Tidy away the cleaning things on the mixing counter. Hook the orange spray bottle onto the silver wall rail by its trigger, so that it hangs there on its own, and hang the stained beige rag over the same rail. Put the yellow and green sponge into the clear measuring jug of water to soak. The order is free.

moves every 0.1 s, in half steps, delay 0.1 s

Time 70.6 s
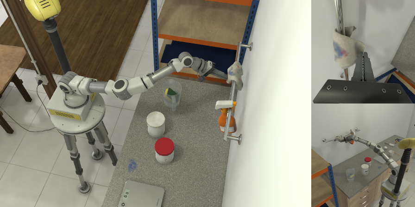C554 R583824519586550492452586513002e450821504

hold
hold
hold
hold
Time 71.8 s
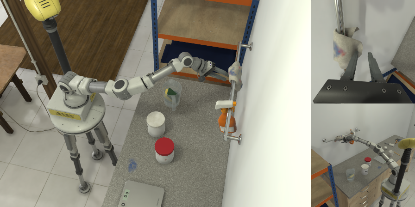C554 R583824519586550492452586513030e450821504

hold
hold
hold
R488496503
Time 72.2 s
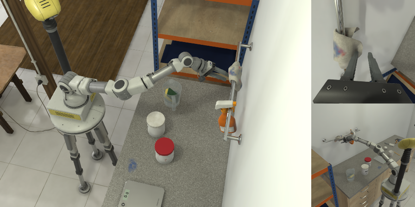C554 R583824519586550492452586513030e450821504

R466490506
R448484508500500500503
R441482510
R435482515500500502508
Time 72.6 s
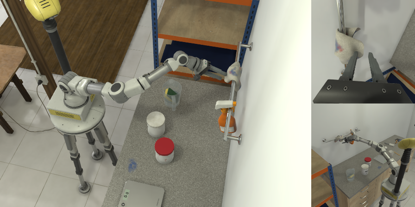C554 R574821520587549492452587513033e444818495

R427484517e457482453
R415484520500500500515e455482451
R407486522e448482449
R405490525500500502518
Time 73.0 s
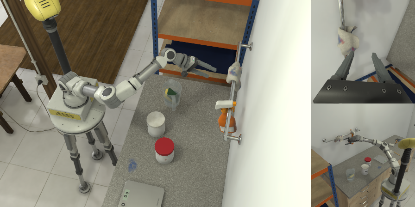C554 R555818525587549491452587513063e434814485

R407492524
R421492521500500502510
R439494516
R463496511
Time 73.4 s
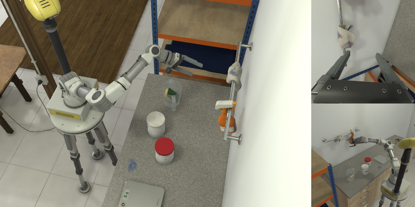C554 R541817528586550491452587513080e425810479

R484500505
hold
hold
hold
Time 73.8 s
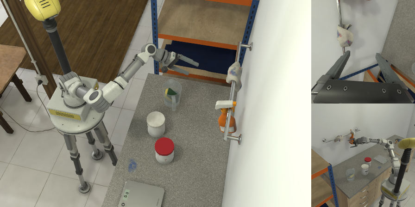C554 R539817529586550491451586513080e424809478

hold
hold
hold
hold
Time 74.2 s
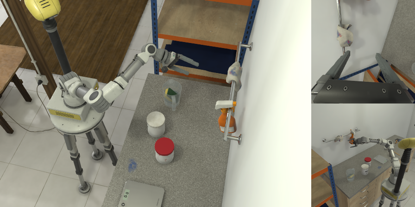C554 R539817529586550491451586513080e424809479

hold
hold
hold
hold
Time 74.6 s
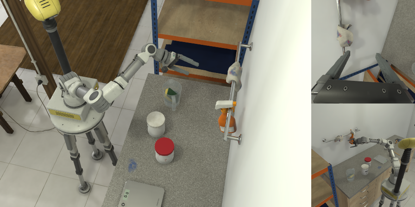C554 R539817529586550491451586513080e424809479

hold
hold
hold
hold
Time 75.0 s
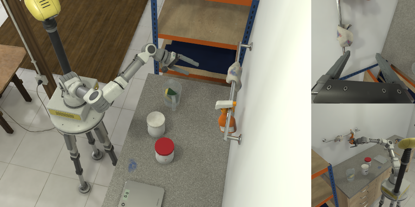C554 R539817529586550491451586513080e424809479

done
